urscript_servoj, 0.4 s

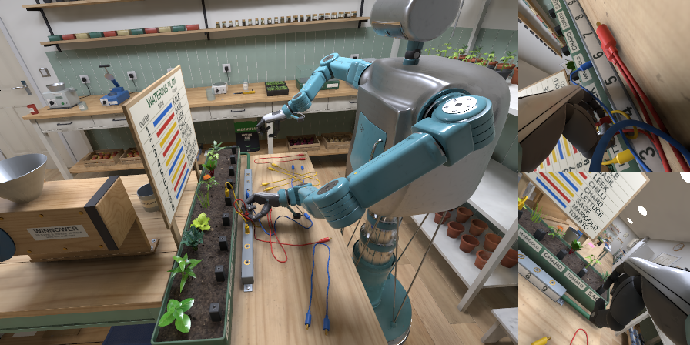R joints 104 85 -126 135 7 -49 89, 444 -331 175, 36 0 -93, 93 0 36, 12, tips 17 28 106, 18 66 108, 6 44 74. L joints 66 13 -116 87 -23 -82 45, 545 68 59, 78 55 -31, -60 79 -11, 4, tips 17 -33 106, 19 -60 108, 6 -43 73. Torso joints 380. Base. Camera 479 717 652, 1 -84 -54, -100 3 -7
servoj([1.8115, 1.4771, -2.2066, 2.3570, 0.1156, -0.8611, 1.5476]) # right
rq_move(223) # right
set_thumb([0.017, 0.028, 0.106]) # right
set_index([0.018, 0.066, 0.108]) # right
set_middle([0.006, 0.044, 0.074]) # right
servoj([1.1484, 0.2216, -2.0179, 1.5131, -0.3981, -1.4247, 0.7909]) # left
rq_move(245) # left
set_thumb([0.017, -0.033, 0.106]) # left
set_index([0.019, -0.060, 0.108]) # left
set_middle([0.006, -0.043, 0.073]) # left
set_torso([0.380])
set_base([0.000, 0.000, 0.0000])

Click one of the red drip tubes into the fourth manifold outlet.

rq_move(222) # right
set_thumb([0.017, 0.027, 0.107]) # right
servoj([1.1674, 0.2127, -2.0437, 1.5258, -0.3967, -1.4479, 0.7082]) # left
rq_move(227) # left
set_thumb([0.017, -0.030, 0.106]) # left
set_index([0.016, -0.067, 0.107]) # left
set_middle([0.006, -0.043, 0.074]) # left
